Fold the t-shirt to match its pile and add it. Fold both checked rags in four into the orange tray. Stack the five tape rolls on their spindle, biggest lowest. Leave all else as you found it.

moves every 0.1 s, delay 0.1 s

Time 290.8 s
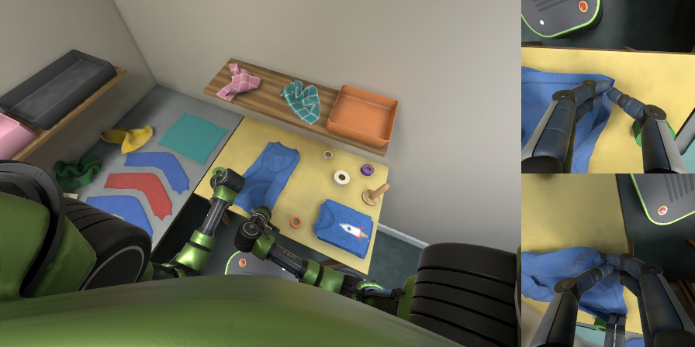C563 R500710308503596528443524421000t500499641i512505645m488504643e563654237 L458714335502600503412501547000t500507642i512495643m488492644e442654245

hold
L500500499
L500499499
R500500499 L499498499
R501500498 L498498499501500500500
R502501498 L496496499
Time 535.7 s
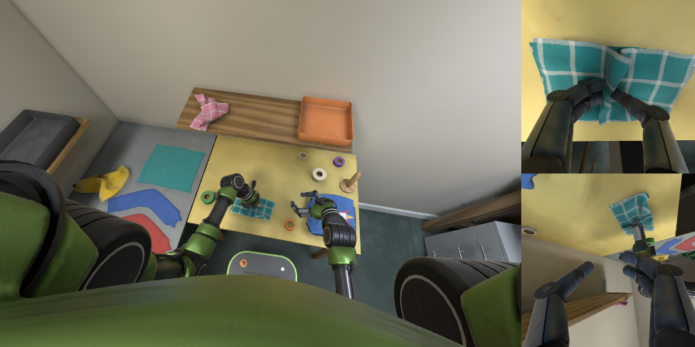C563 R537688316444565552432500427040t500471645i512528646m488528646e550640189 L487733326500600501595501470007t500512643i512488645m488487645e444653252

Lt500509502m500493502
Lt500509502i500492502m500493502
Lt500506502i500494502
L499503499i500496502m500496502
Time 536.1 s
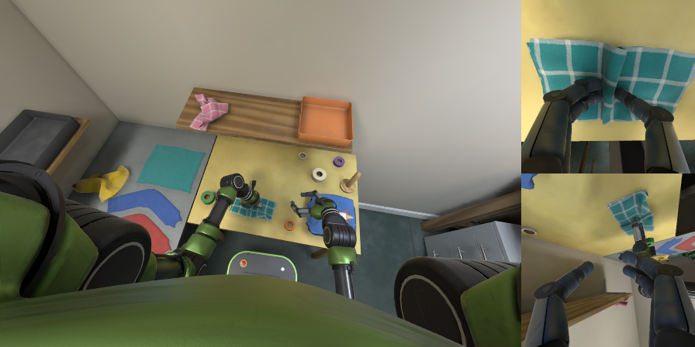C563 R537688316444565552432500427040t500471645i512528646m488528646e550640189 L487733326500600501595500470018t500518644i512483646m488483646e444653252

Lt500499500i500501500m500501500
Lt500494498i500505499m500505499
Lt500489496i500508497m500508497
Lt500484494i500512496m500512496
L500502499t500485494i500512496m500512496
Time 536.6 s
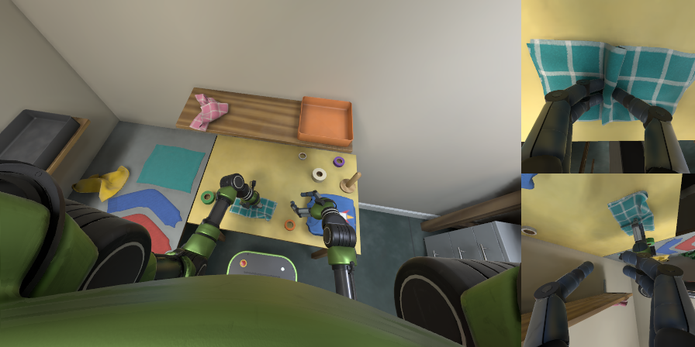C563 R537688316444565551432500427040t500471645i512528646m488528646e550640189 L486734326499600500595501470003t500510641i512489644m488490643e444653252

Li500510497m500510497
L500502499t500493497i500508498m500506498
Lt500495499i500506499m500504499
L500503499t500497500i500504500m500502500
Lt500498500i500503500m500501500
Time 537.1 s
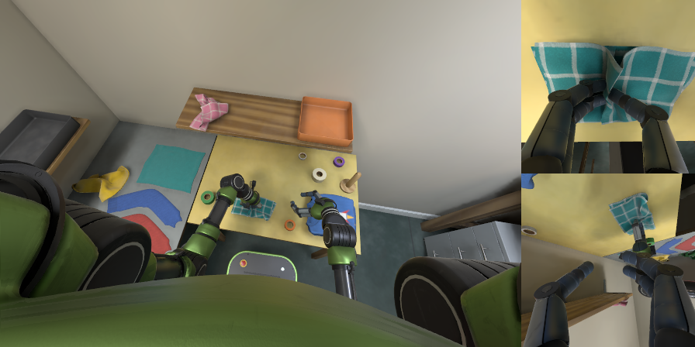C563 R537688316444565552432500427040t500471645i512528646m488528646e550640189 L487734325500600501595501470000t500508642i512491644m488492644e444653252

Li500504500m500502500
hold
L500503499t500496499i500505499m500504499
Lt500490496i500510497m500508497
Lt500487494i500512496m500510496
Lt500486493i500513495m500511495
hold
L500502499t500486493i500514495m500511495
L500503499
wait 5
L500500500
L500499499
L500496499
L500493499i500514494m500511495
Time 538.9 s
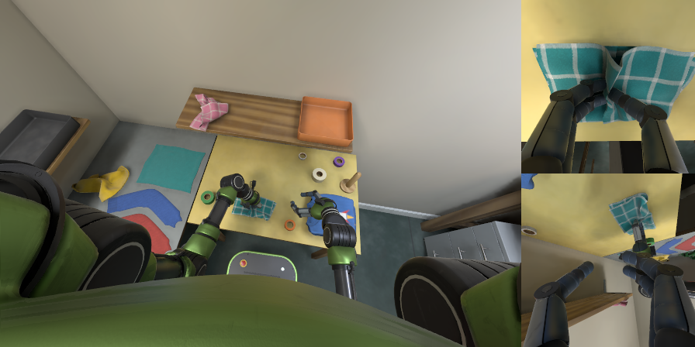C563 R537688316444565551432500427040t500471645i512528646m488528646e550640189 L487733325499600501595501470000t500507642i512491645m488493644e444653252

L500488499t500485493
L500485499m500512495
L499484499
L499484500
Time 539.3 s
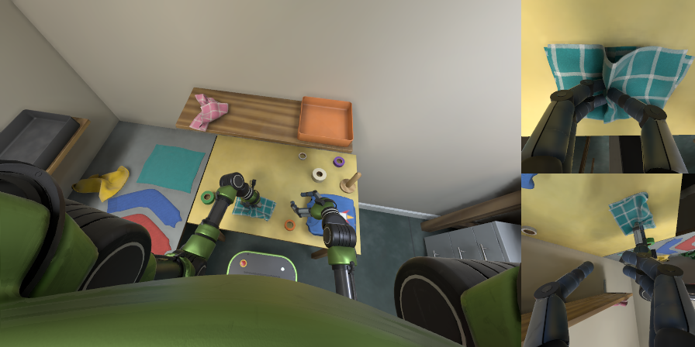C563 R537688316444565551432500427040t500471645i512528646m488528646e550640189 L487729325500600501595501470000t500507642i512491645m488493644e444653251

L499486500t500485492
L500487500i500515493
L500490500
L500492499
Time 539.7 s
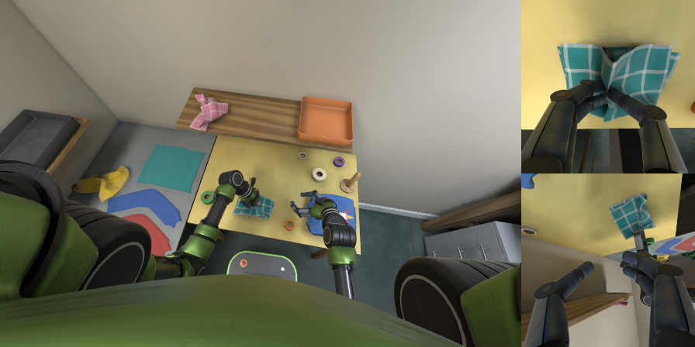C563 R537688316444565551432500427040t500471645i512528646m488528646e550640189 L487725325500600500595501470000t500507642i512491645m488493644e443653250

hold
hold
L500499500
hold
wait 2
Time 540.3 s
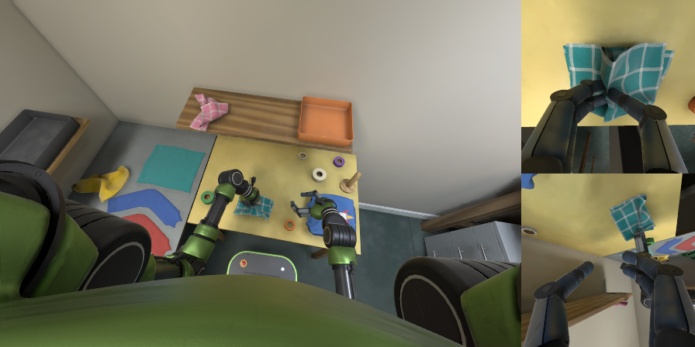C563 R537688316444565551432500427040t500471645i512528646m488528646e550640189 L487724325500600500595501470000t500507642i512491645m488493644e443653250

hold
L500498499
L500496499
L500493499
L500490499
L500487499
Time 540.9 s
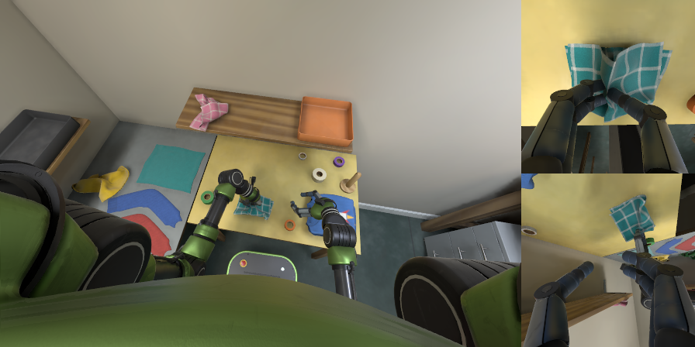C563 R537688316444565551432500427040t500471645i512528646m488528646e550640189 L487723325500600500595501470000t500507642i512491645m488493644e443653249

L500484500
L500483500
L500483500
L500484499
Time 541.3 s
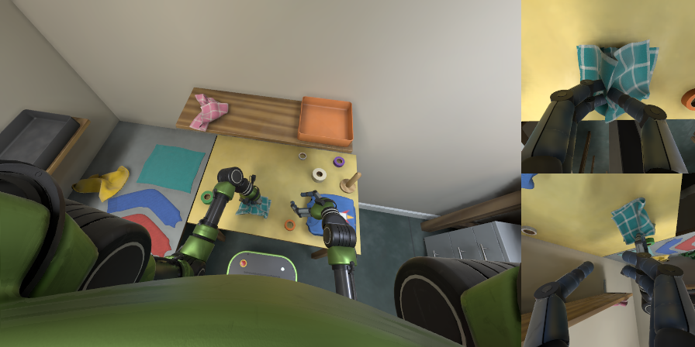C563 R537688316444565551432500427040t500471645i512528646m488528646e550640189 L487717325500600500595501470000t500507642i512491645m488493644e443653249

L500486499
L500489499
L500492499
L500495500
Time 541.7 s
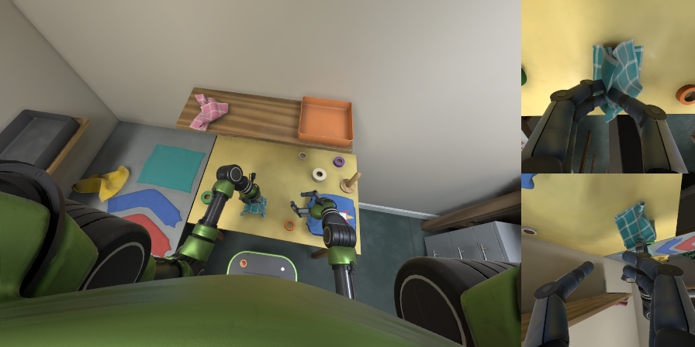C563 R537688316444565551432500427040t500471645i512528646m488528646e550640189 L487713325500600500595501470000t500507642i512491645m488493644e443653249

hold
hold
hold
hold
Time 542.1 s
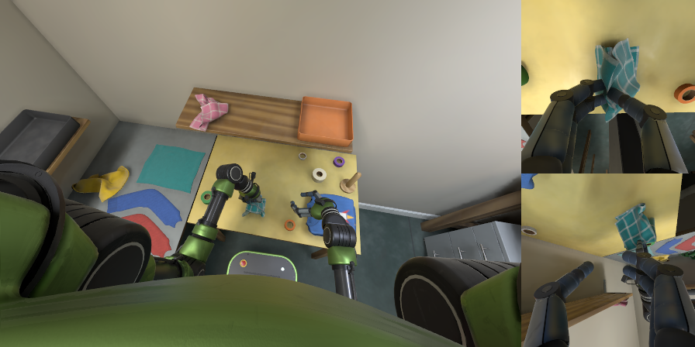C563 R537688316444565551432500427040t500471645i512528646m488528646e550640189 L487713325500600500595501470000t500507642i512491645m488493644e443653249

hold
hold
hold
hold
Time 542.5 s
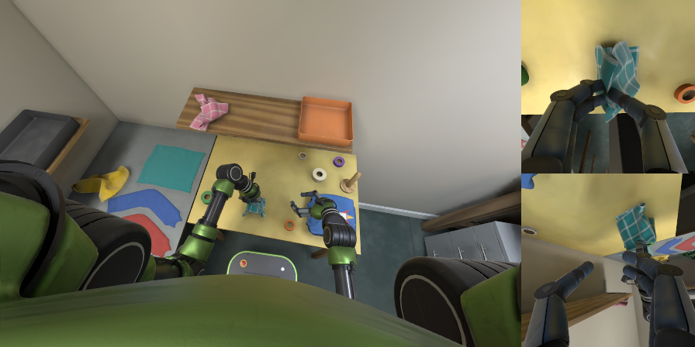C563 R537688316444565551432500427040t500471645i512528646m488528646e550640189 L487713325500600500595501470000t500507642i512491645m488493644e443653249

hold
L500497499
L500495499
L500491499
L499487499
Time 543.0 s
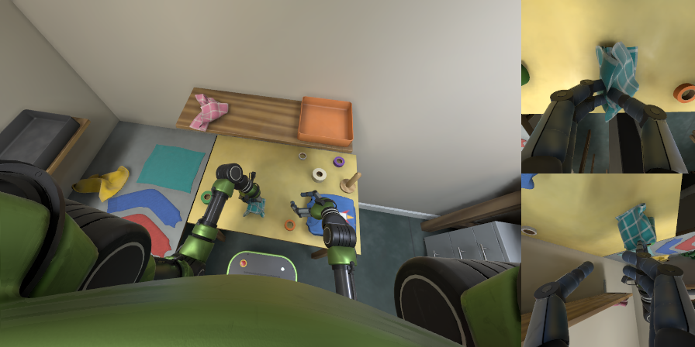C563 R537688316444565551432500427040t500471645i512528646m488528646e550640189 L487711325500600500595501470000t500507642i512491645m488493644e443653249

L499483499
L499480500
L500478500
L500477500500499500500
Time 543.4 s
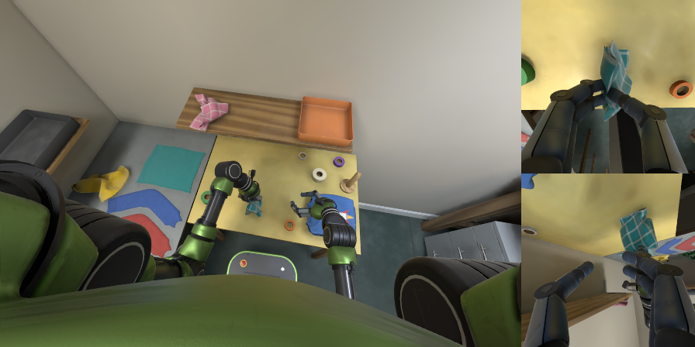C563 R537688316444565551432500427040t500471645i512528646m488528646e550640189 L487706325500600500595501470000t500507642i512491645m488493644e443653249

L501477501501499500500
L501477502501498499500
L502478504502498499500
L503478506502497499500
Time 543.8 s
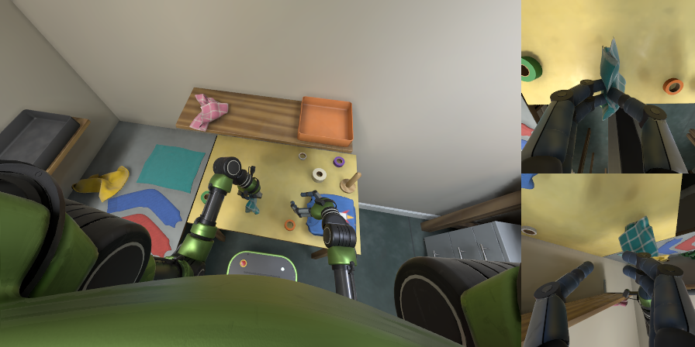C563 R537688316444565551432500427040t500471645i512528646m488528646e550640189 L487697326500600502596500472000t500507642i512491645m488493644e443653249

L503481506
L503483506501498500500
L503487505
L502490504
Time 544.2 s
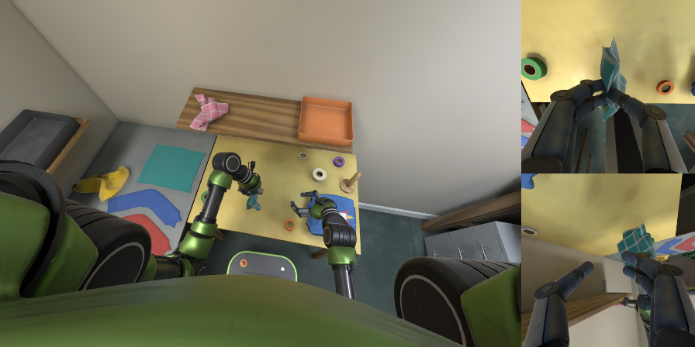C563 R537688316444565551432500427040t500471645i512528646m488528646e550640189 L488693328501600503597500474000t500507642i512491645m488493644e444653251

L501494502500499500500
hold
hold
hold
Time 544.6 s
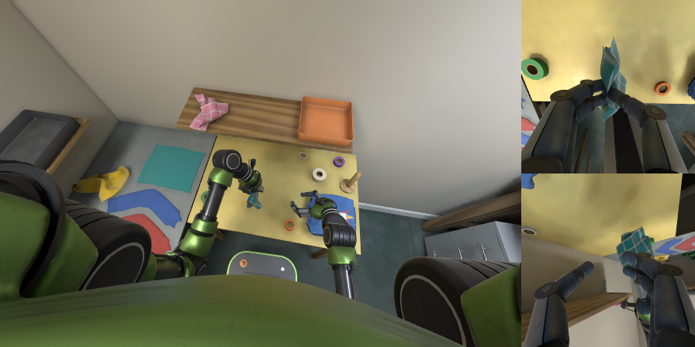C563 R537688316444565551432500427040t500471645i512528646m488528646e550640189 L488691329500600503597500475000t500507642i512491645m488493644e444653252

hold
hold
hold
hold
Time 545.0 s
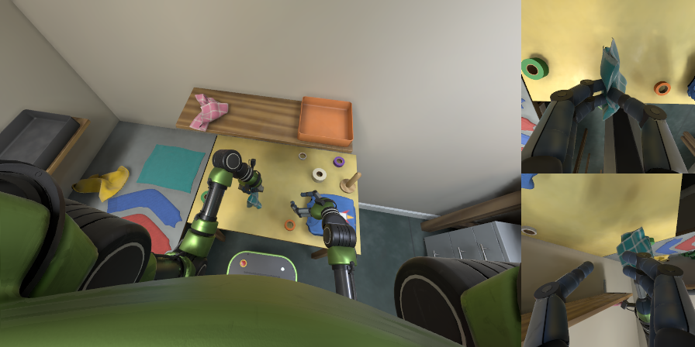C563 R537688316444565551432500427040t500471645i512528646m488528646e550640189 L488691329500600503597500475000t500507642i512491645m488493644e444653252

hold
L501496500501500499500
L502491501501499499500
L503483502502498498500
L505476504502497498500
L507468506502496497500
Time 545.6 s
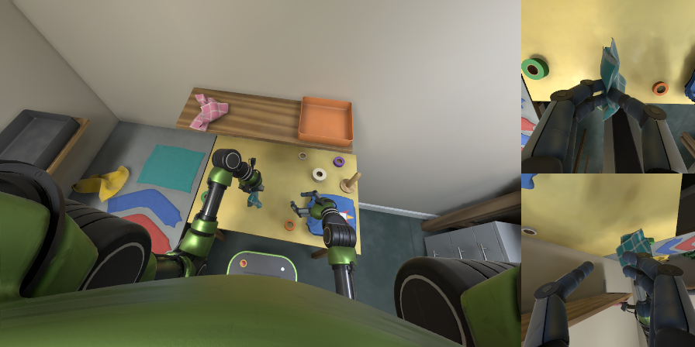C563 R537688316444565551432500427040t500471645i512528646m488528646e550640189 L489688329502600504597499476000t500507642i512491645m488493644e444653252

L508462507502496496500
L509458508503495496500
L509457508503495496500
L509457508503494496500
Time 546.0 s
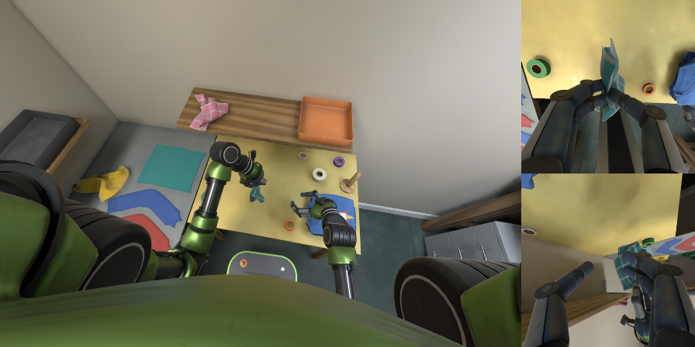C563 R537688316444565551432500427040t500471645i512528646m488528646e550640189 L492675332506600508598496481000t500507642i512491645m488493644e446653256

L509457508503494496500
L510457508503494495500
L510457508503494495500
L510457509503494495500
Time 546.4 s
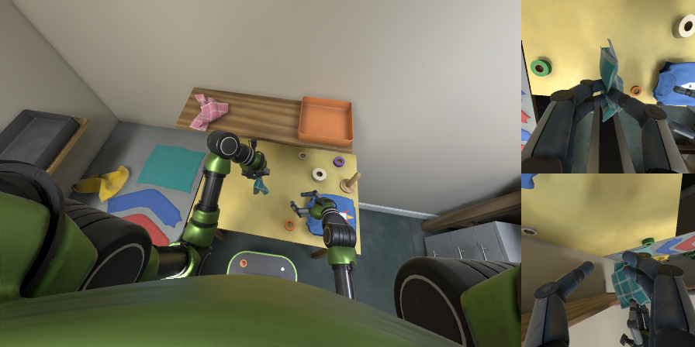C563 R537688316444565551432500427040t500471645i512528646m488528646e550640189 L495663335510599511599492487000t500507642i512491645m488493644e448653262

L510458509504494495500
L511458509504493495500
L511458509505493496500
L512458509505493496500
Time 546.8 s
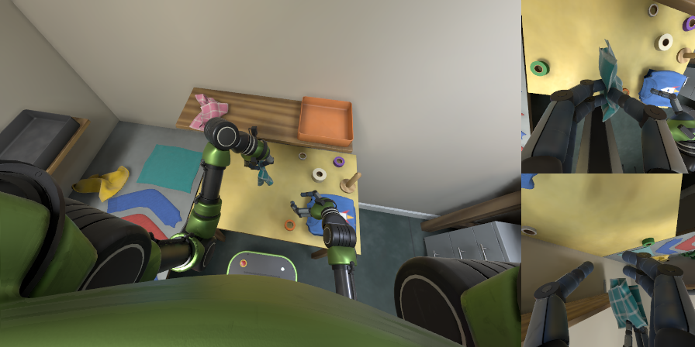C563 R537688316444565551432500427040t500471645i512528646m488528646e550640189 L499649338514598516599487494000t500507642i512491645m488493644e451652269

L511457509505493497500
L511457508505493497500
L511457508505492497500
L512458509506492497500
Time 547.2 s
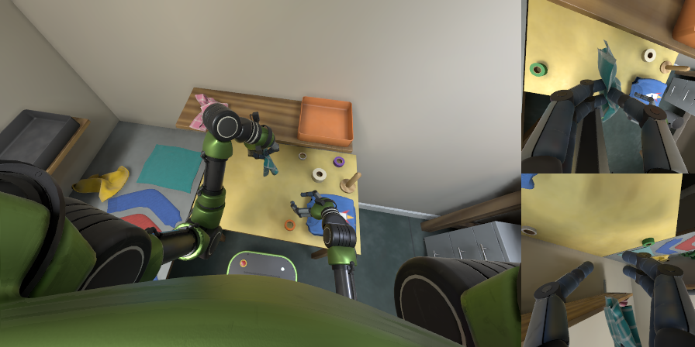C563 R537688316444565551432500427040t500471645i512528646m488528646e550640189 L502635341516596522599484501000t500507642i512491645m488494644e455649278

L512460511506491497500
L514465516506492498500
L515472522505492498500
L515480530502495500500
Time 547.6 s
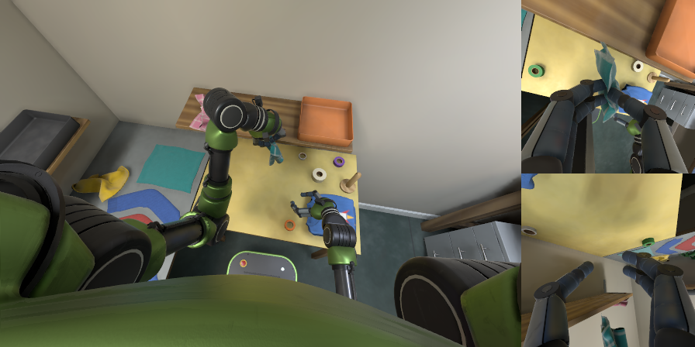C563 R537688316444565551432500427040t500471645i512528646m488528646e550640189 L507623346516594530598480509000t500507642i512491645m488494644e461646286

L514487536499498501500
L513491540497500502500
L512494542497501502500
L512495542497501502500
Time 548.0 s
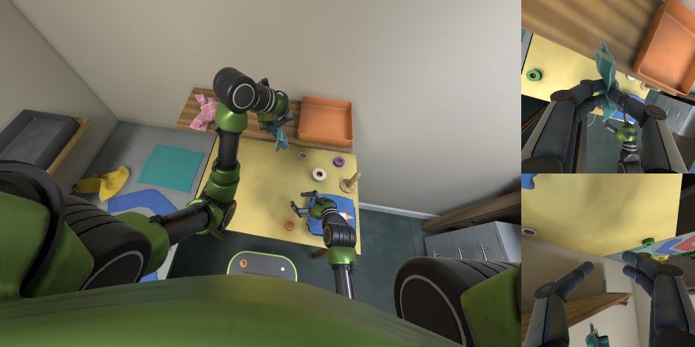C563 R537688316444565551432500427040t500471645i512528646m488528646e550640189 L511619358514595529598482512000t500507642i512491645m488494644e465639297

L512496542497502502500
L514496541496502502500
L515497540495501503500
L518499540495501503500
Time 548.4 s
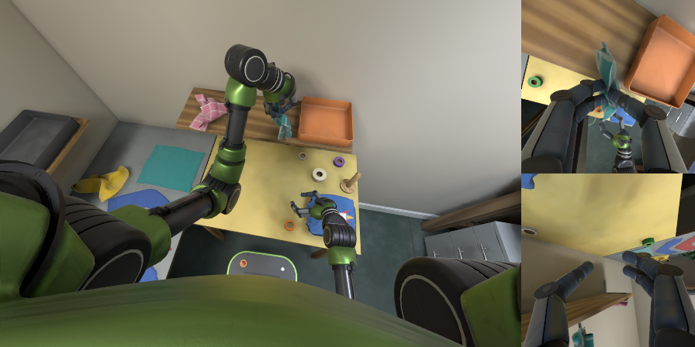C563 R537688316444565551432500427040t500471645i512528646m488528646e550640189 L516618371512596524598485511000t500507642i512491645m488494644e469632307

L519500538494501503500
L520501534494501503500
L519501529494501503500
L516501521496500503500
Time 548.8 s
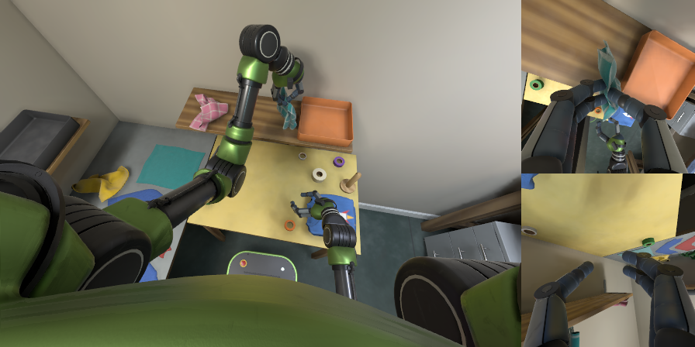C563 R539689316443565551433500426040t500471645i512528646m488528646e553641189 L523620384508598517599490512000t500507642i512491645m488494644e475624315

L512501514497500502500
L507500507
hold
hold
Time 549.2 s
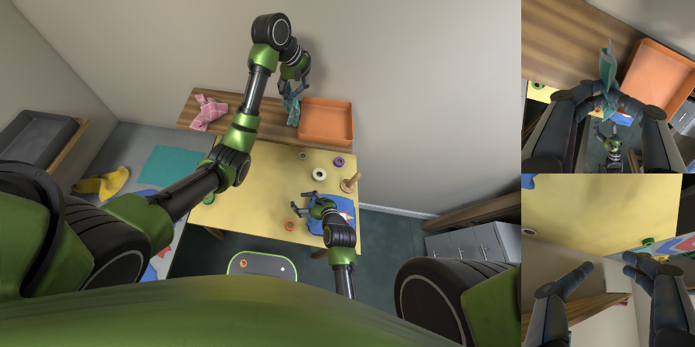C563 R538689316443565551433500426040t500471645i512528646m488528646e553641189 L526620389506599513599493512000t500507642i512491645m488494644e477620318

hold
hold
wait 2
L501500499
L504501498500501500500
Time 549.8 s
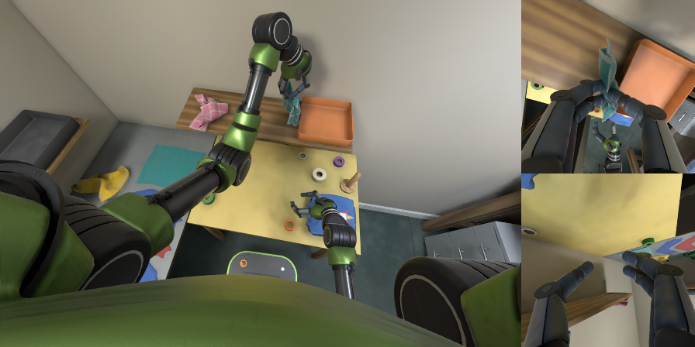C563 R538689316443565551433500426040t500471645i512528646m488528646e553641189 L527620389506599514599492512000t500507642i512491645m488494644e477620318

L508503498500501501500
L511504498500502501500
L515506498500502502500
L518507497500503502500
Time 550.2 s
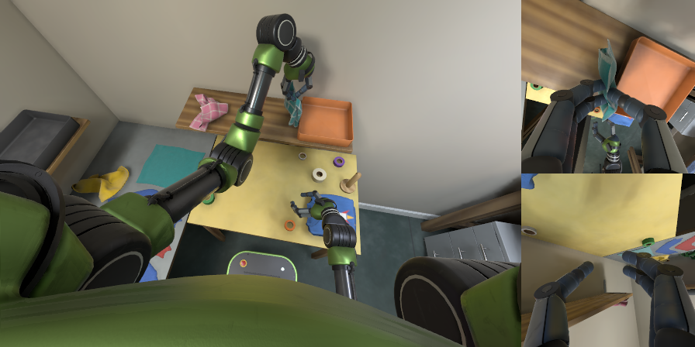C563 R539689316443565551433500426040t500471645i512528646m488528646e553641189 L530622389505599513599494510000t500507642i512491645m488493644e479619318

L520507497501503502500
L521507497501503502500
L521507497
L521507497501501502500
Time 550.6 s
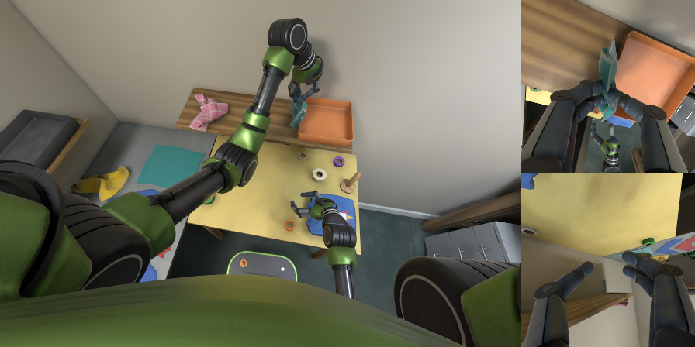C563 R538689316443565551433500426040t500471645i512528646m488528646e553641189 L537624388503599514600496507000t500507642i512491645m488493644e483618317

L521507497
L521507497501500502500
L521507497501500502500
L520507497
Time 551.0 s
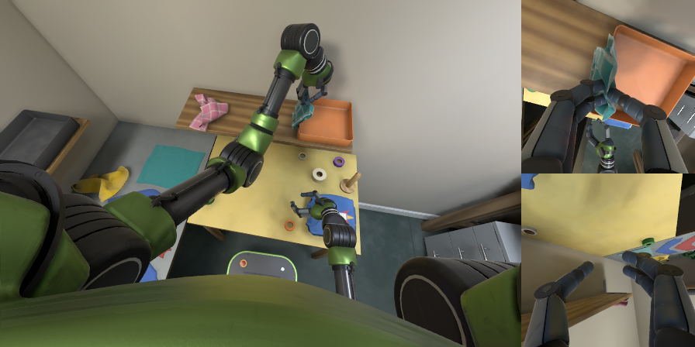C563 R538689316443565551433500426040t500471645i512528646m488528646e553641189 L545627388500599514600499507000t500507642i512491645m488493644e487617316

L520508496501500502500
L520508496501500502500
L520509497501500503500
L519510497501500504500
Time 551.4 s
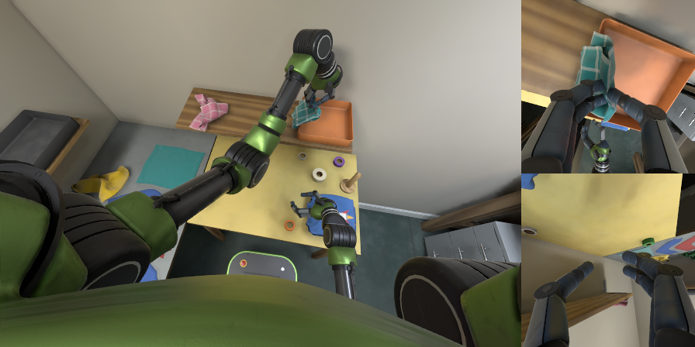C563 R538689316443565551433500426040t500471645i512528646m488528646e553641189 L551630387498599515600501507000t500507642i512491645m488493644e490615315

L519512497500500504500
L518512496500500504500
L518513497500500504500
L517513497500500504500
